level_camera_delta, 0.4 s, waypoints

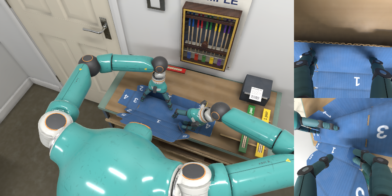R 62 928 485, -58 77 28, 69 64 -33, 48, tips 0 -33 145, 12 32 146, -12 32 147. L -43 979 617, -12 97 -21, 90 2 -43, 126, tips 0 76 145, 12 -76 146, -12 -74 147. Base. Camera 1855, -8 83 55, 100 9 0

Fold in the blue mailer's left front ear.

R568497495504500508501t500500500i500500500m500499500 L499511501500500502493t500496502i500507503m500500500 B499500500
